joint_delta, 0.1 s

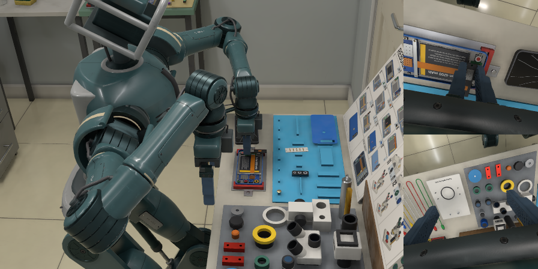R joints 150 75 -109 126 -53 112 -125, 270 -306 327, 0 0 -100, -1 100 0, 110. L joints 75 56 -92 134 -107 86 -101, 312 186 42, 0 0 -100, 0 100 0, 15. Torso joints 335. Base. Camera 397 -1193 1061, -13 81 -57, 99 11 -6

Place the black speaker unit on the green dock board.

R500500500500499500500500 L490528492521486493496498 B500500500
